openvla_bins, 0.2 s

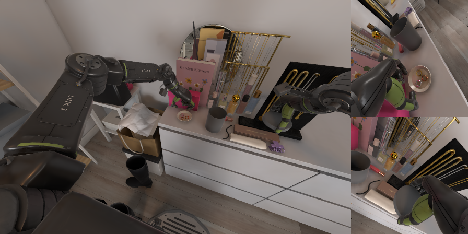R 365 12 467, 0 70 72, 32 -68 66, 82, tips 15 -1 125, 21 96 126, 3 97 125, -13 91 122, -27 91 109. L 36 -44 696, -6 64 77, -99 -14 4, 29, tips 16 -16 107, 16 -77 108, 6 -44 74, -10 -40 66, -21 -39 60. Camera 518, 0 -70 -72

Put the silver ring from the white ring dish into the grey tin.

128 128 128 128 128 128 178 128 128 128 128 128 128 128 128 128 128 128 128 128 128 128 127 131 131 129 129 129 78 128 128 128 128 128 128 128 128 128 128 128 128 128 128 128
